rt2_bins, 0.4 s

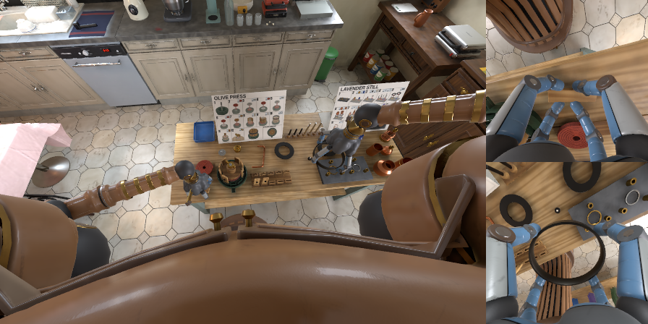R 421 -463 1022, 0 0 -100, -96 -27 0, 140, tips 0 -79 179, 79 0 179, 0 80 179, -80 0 179. L 377 191 822, -2 -4 -100, -50 87 -3, 34, tips 0 28 177, 26 5 176, -5 -26 176, -28 -5 176. Base. Camera 95 -8 1743, 42 -4 -91, -11 -99 0

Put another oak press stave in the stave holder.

0 128 128 128 128 128 128 92 128 128 128 128 128 128 128 128 128 128 128 128 128 136 159 92 136 129 230 128 128 128 128 126 128 130 127 127 128 130 128 128 128 128
